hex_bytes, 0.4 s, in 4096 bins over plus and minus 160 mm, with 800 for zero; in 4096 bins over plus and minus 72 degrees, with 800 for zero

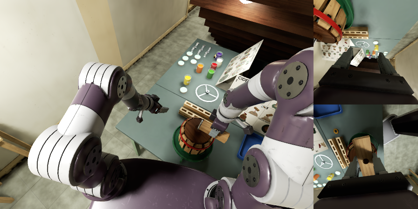R 254 606 281, 1 100 -1, -57 0 -82, 40. L 22 671 459, 51 74 43, -66 1 75, 74. Base. Camera 966, 0 82 57, 100 0 0

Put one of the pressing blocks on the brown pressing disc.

582648733801800801B077FD80980B800800800357800800800
